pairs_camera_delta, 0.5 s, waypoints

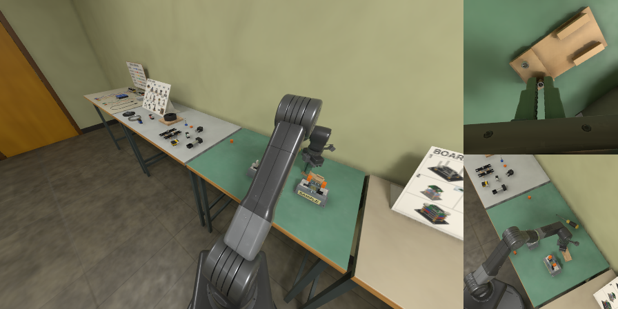R 410 89 845, 0 79 61, 20 60 -78, 8. Base. Camera 618, 0 -79 -61

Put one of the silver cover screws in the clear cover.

position x=-46 y=-41 z=-29 rotation rx=+1.8 ry=-7.2 rz=-7.1 grip=-7 | base forward=+0 left=+0 turn_left=+0.0
